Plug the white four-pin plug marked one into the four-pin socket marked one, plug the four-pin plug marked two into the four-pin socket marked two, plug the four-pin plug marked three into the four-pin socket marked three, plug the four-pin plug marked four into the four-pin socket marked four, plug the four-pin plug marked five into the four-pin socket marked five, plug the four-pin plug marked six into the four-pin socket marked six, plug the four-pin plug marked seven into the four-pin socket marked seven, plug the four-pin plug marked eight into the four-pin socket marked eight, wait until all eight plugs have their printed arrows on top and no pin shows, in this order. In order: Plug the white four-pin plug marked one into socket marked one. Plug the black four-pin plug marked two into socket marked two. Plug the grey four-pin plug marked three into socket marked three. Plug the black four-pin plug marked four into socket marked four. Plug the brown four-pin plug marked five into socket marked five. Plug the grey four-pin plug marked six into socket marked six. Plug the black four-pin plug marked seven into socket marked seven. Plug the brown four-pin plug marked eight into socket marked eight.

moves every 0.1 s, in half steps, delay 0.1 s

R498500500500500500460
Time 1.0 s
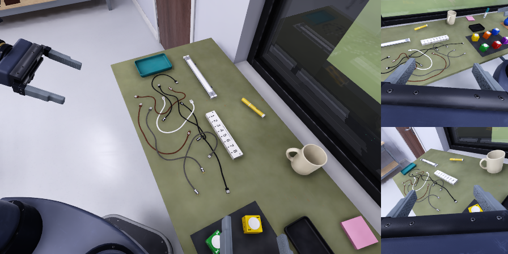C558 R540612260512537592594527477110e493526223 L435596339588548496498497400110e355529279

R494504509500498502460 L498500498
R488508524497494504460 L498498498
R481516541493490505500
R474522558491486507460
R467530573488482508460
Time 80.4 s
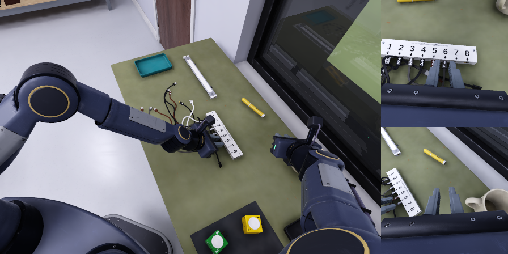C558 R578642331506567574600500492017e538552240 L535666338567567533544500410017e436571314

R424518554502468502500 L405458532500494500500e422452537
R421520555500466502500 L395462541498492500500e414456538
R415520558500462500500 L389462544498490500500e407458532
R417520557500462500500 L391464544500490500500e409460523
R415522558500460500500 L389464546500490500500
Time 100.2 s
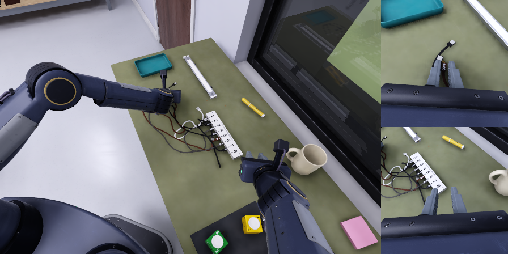C558 R557640311509567574599500488024e527541222 L488675403505564577600500493014e431588327

hold
hold
hold
hold
L498490498
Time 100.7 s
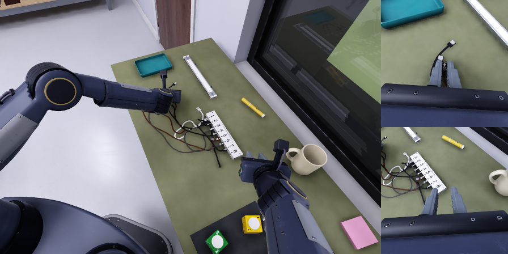C558 R557640312509567574599500488024e527541222 L488675403505564577600500493009e431588327

L498472498498502500500
L504454487498506500500
L512446466498510502500
L527452438495518503500
L539466413493526505500
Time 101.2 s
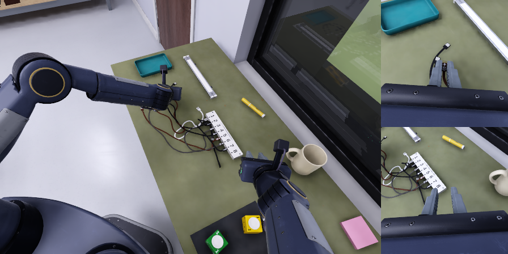C558 R557640312509567574599501488024e527541222 L491665396511566574599501485009e429578325

L543482404493530507500
L546488398495534505500e507460471
L547492396495538503500e507464471
L544494398495538503500
L544494398496540501500
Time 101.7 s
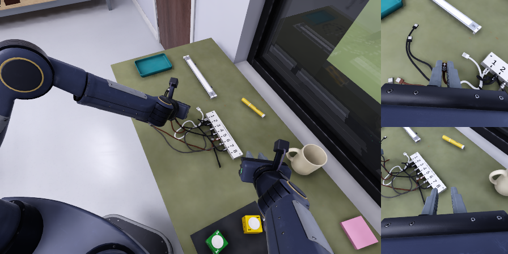C558 R557640312509567574599501488024e527541222 L503662370530570565589504455009e430567318

L548494399496542499500
L549498403496540497500
L555500404499540496500
L563506405501540494500
L568512410501538492500
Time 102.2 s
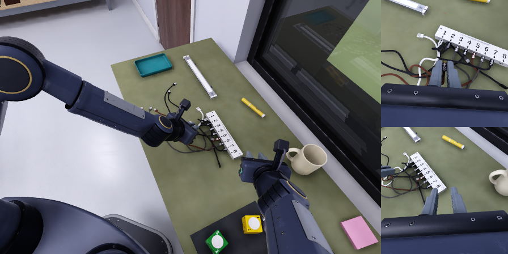C558 R557640312509567574599500488024e527541222 L518662344552570548566502425009e432565314

L571516417501534492500
L572520423501528492500
L572526435503524492500
L565532454503520492500
L551532476501512494500
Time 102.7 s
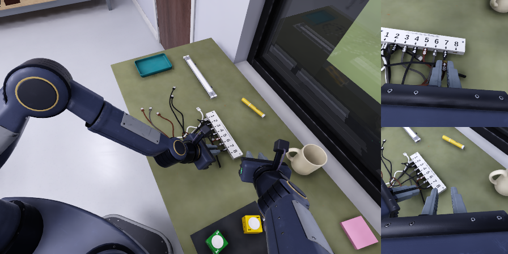C558 R557640311509567574599500488024e527541222 L537668326567565535546501411009e441576312

L535530496501506496500
L520520503
hold
L498500502
hold
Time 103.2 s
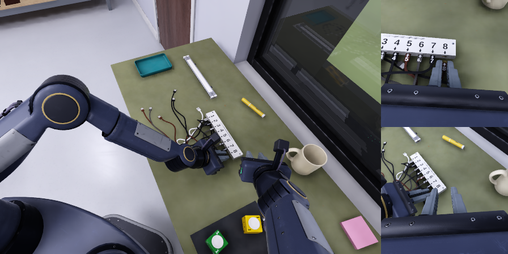C558 R557640312509567574599500488024e527541222 L543673326569564533543500410009e444582312

hold
L498498500
hold
L502496500
L508496503
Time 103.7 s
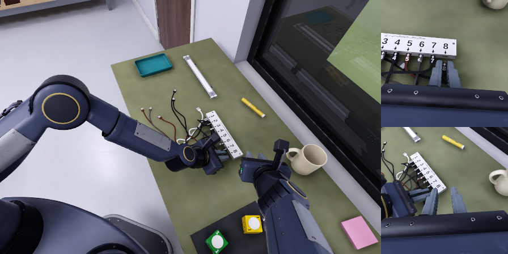C558 R557640312509567574599500488024e527541222 L543673326569564533543500410009e445582312

L508498503
L504498503
L502498500
L504498503
L506498503
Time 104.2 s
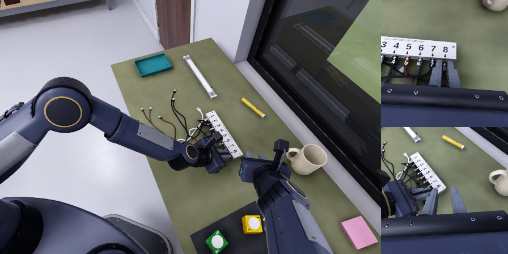C558 R557640312509567574599500488024e527541222 L545673327569564533543500410009e446583310

L506498503
L506498503
hold
hold
hold
L504498503
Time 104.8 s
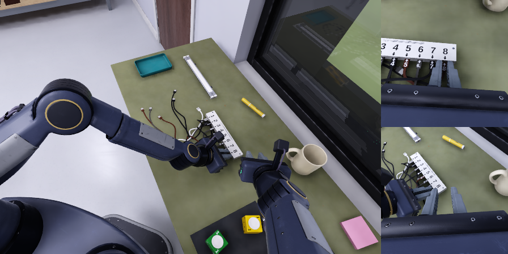C558 R557640312509567574599500488024e527541222 L546673327569565533543500410009e446583310

L508498503
L510498504e508504491
L509496506e510504490
Le507506495
hold
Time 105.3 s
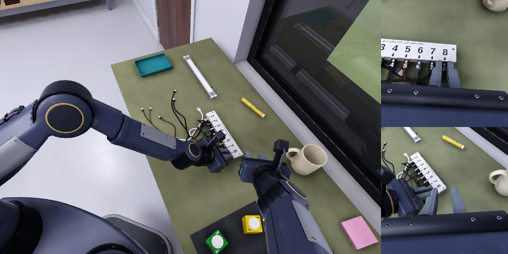C558 R557640311509567574599500488024e527542222 L546673327568565533543500410009e448583308

L502496500
L496496497
hold
hold
L496496497500500498515
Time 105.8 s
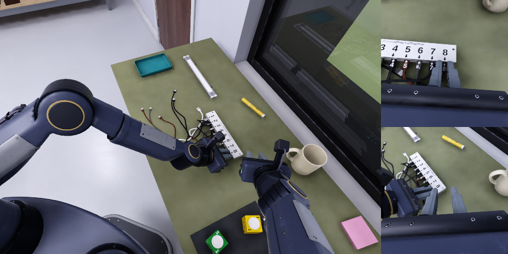C558 R557640312509567574599501488024e527541222 L546673327569564533543500410009e447583309

L496496497500500498508
hold
hold
hold
hold
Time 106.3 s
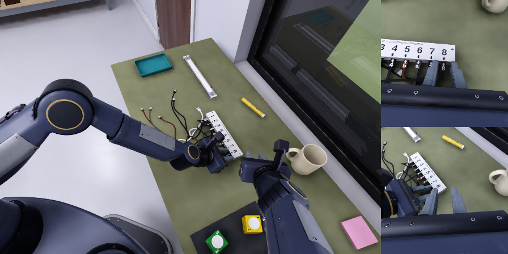C558 R557640311509567574599500488024e527541222 L546673327569564533543500410017e447583310

L496496499
L489482494
L477464492
L460446497
L444436505
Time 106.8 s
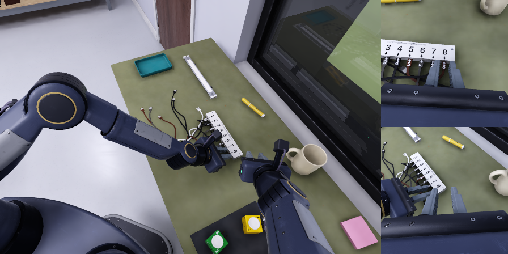C558 R557640312509567574599501488024e527541222 L542667326569564533543500410017e442576311

L431436514
L427444522
L433450525
L448462519
L472480509
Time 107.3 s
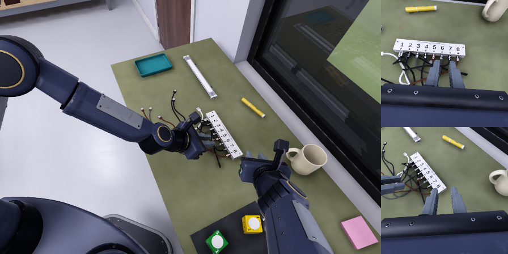C558 R557640312509567574599500488024e527541222 L525653331570564533543500410017e427562317

L489492502
hold
L498498500
hold
hold
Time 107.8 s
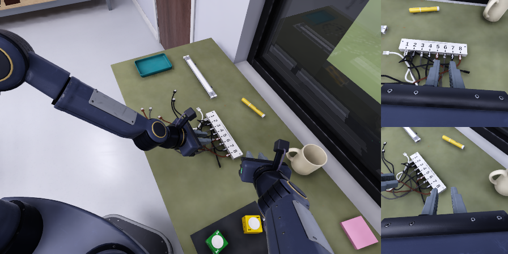C558 R557640312509567574599501488024e527541222 L524652332569564533543500410017e426561317

hold
hold
hold
L496498499
hold
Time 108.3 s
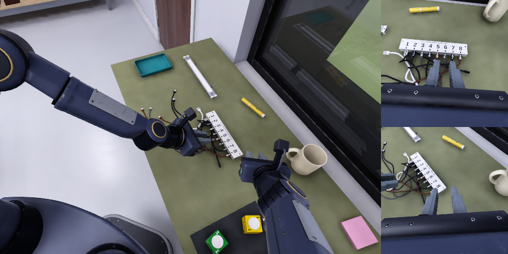C558 R557640312509567574599501488024e527541222 L524652332569564533543500410017e426561317

hold
hold
hold
hold
hold
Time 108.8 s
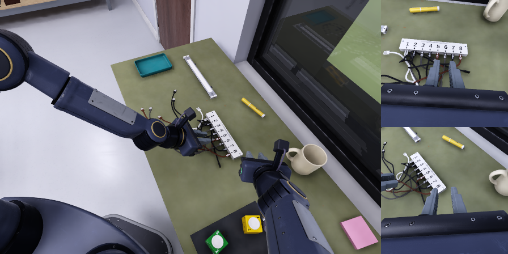C558 R557640312509567574599500488024e527541222 L524652332569564533543500410017e426561317

done
